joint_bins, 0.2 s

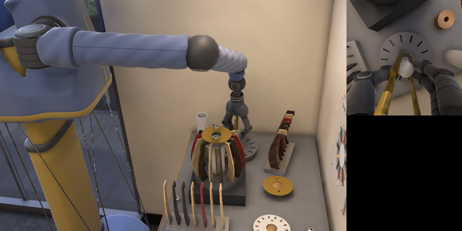R joints 88 4 -116 83 -63 1 23, 748 127 113, 0 0 -100, -83 55 0, 34, tips 0 -28 176, 15 30 178, -15 28 178. Torso joints 901. Base. Camera 760 -1311 1071, -18 84 -51, 98 16 -10

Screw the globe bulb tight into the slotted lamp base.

132 126 123 129 133 133 115 57 128 128 128 128 128 128 128 128 128 124 128 128 128
